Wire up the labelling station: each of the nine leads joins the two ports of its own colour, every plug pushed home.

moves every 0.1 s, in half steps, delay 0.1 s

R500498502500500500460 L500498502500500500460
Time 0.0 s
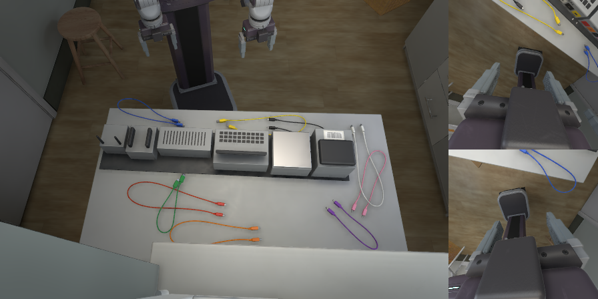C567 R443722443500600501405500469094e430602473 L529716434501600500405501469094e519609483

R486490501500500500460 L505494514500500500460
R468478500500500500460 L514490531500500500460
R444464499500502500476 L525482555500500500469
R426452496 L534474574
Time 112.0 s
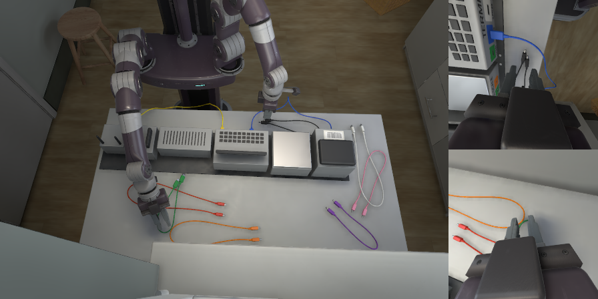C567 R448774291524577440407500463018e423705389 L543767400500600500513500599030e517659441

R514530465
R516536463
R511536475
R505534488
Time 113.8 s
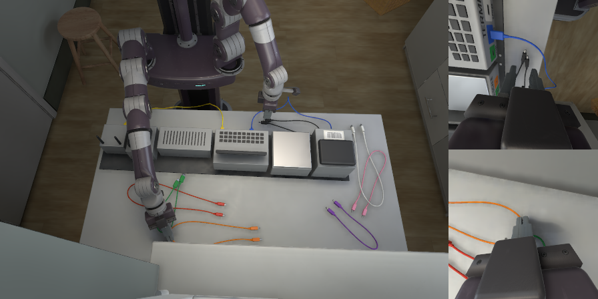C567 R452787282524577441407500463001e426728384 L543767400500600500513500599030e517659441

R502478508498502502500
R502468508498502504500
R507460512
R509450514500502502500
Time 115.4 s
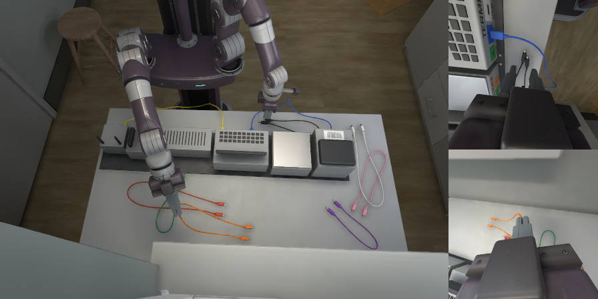C567 R469726294524567430404504471001e432686401 L543767400500600500513500599030e517659441

R535396520487500485500
R533396522487500485500
R529398527487500485500
R525398531487500485500
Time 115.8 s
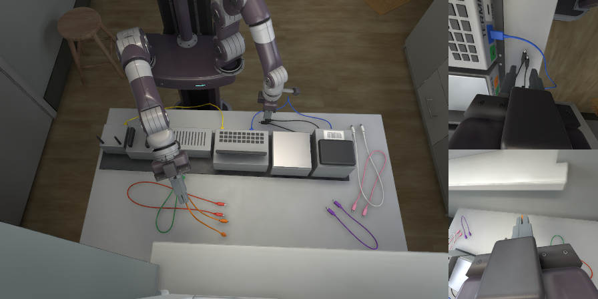C567 R476705298531557424405512471001e433679407 L543767400500600500513500599030e517659441

R520400535487500485500
R518400539487498485500
R514402543489498486500
R510404548491500486500
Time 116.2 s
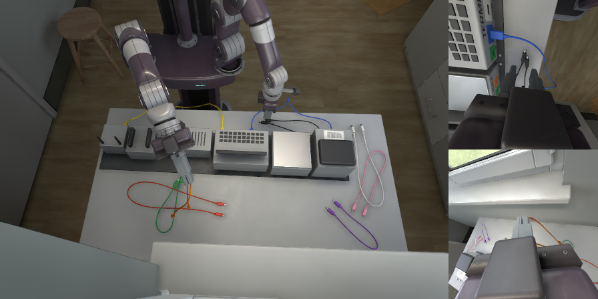C567 R481683305537546419407519469001e432671414 L543767400500600500513500599030e517659441

R507410556495500486500
R503418562497498488500
R501426570497498488500
R500436576499498488500
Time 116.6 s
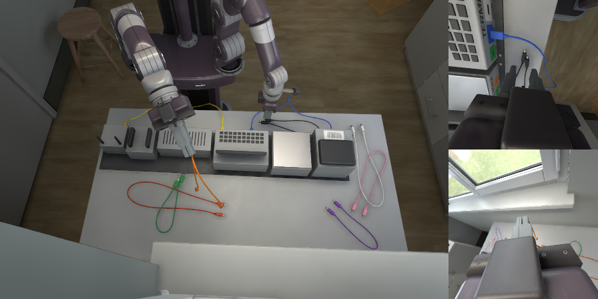C567 R483665317541540418409527468001e430664425 L543767400500600500513500599030e517659441

R500444582501496488500
R500452586505496488500
R502464592507496488500
R505474596509496488500
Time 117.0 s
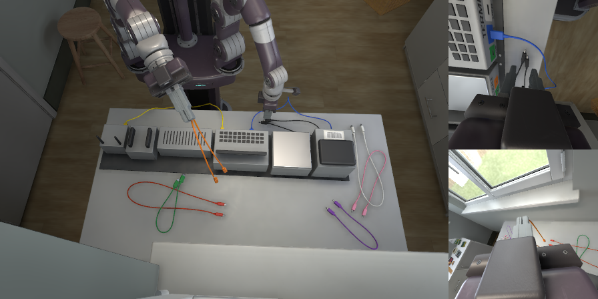C567 R484654334546537419413536466001e424656439 L543767400500600500513500599030e517659441

R507488600512494489500
R507500602516492489500
R509510604518492489500
R511520602518492489500
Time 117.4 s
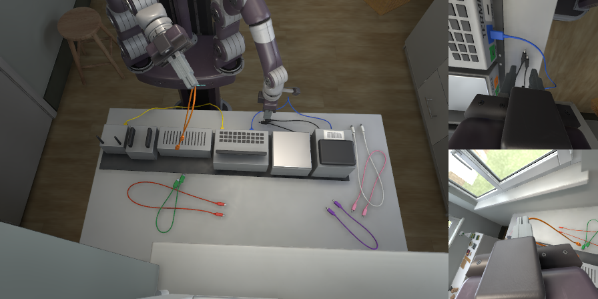C567 R485652353552539424417545466001e419653451 L543767400500600500513500599030e517659441

R511530602520490491500
R511538598522490493500
R508546588524492495500
R508552580524494497500
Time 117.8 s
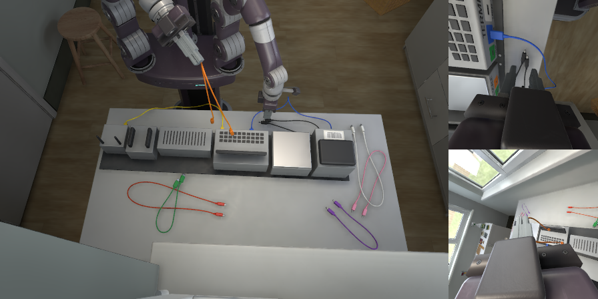C567 R488658374559544433423555468001e410652463 L543767400500600500513500599030e517659441

R505554570522494499500
R503556564522494501500
R503552554522496503500
R500550544520498505500
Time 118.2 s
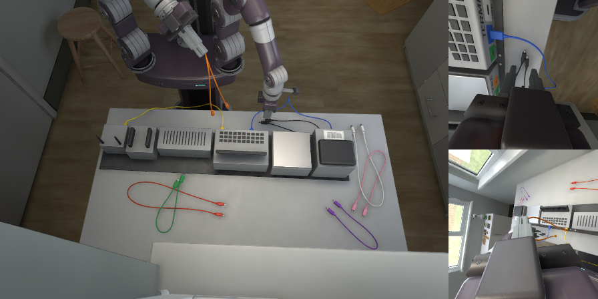C567 R489670391562554444425561475001e402653470 L543767400500600500513500599030e517659441

R498544534518500505500
R495538526518500507500
R495532518516500507500
R495526512512502507500
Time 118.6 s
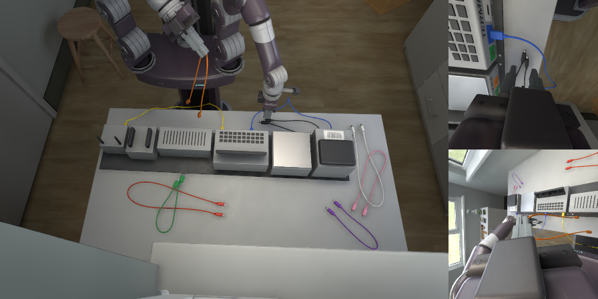C567 R488679398560564451422560484001e402653470 L543767400500600500513500599030e517659441

R494520506510504508500
R494512504508504506500
hold
R498500500502500500500
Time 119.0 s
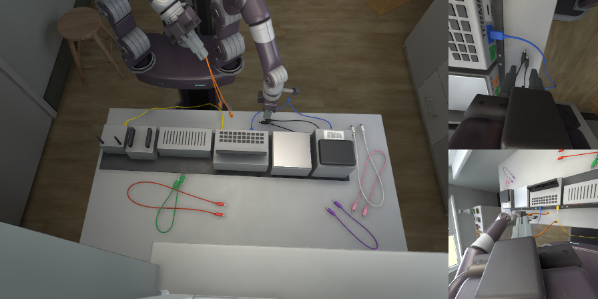C567 R487683399556570454419558490001e402653469 L543767400500600500513500599030e517659441

hold
hold
hold
hold
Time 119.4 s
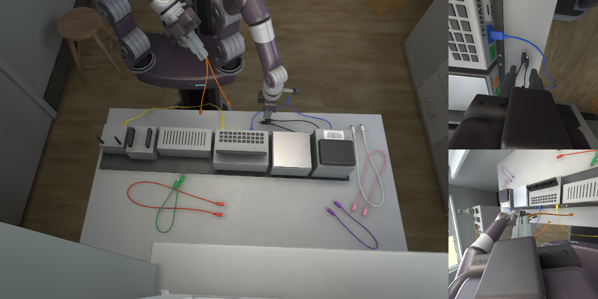C567 R487683399556570455419558490001e403653469 L543767400500600500513500599030e517659441

hold
hold
hold
hold
